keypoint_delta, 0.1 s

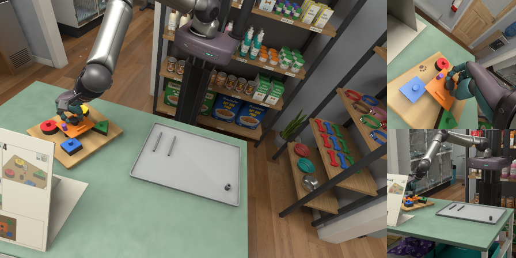R -310 554 485, 0 100 0, -95 0 32, 5, tips 1 33 124, 29 62 125, 6 44 72, -10 41 64, -21 40 57. Base. Camera 633, 15 72 68, 98 -21 0

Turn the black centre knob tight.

R500500500496500501504500498t511503499i492496498m500500500r500500500l500500500 B500500500
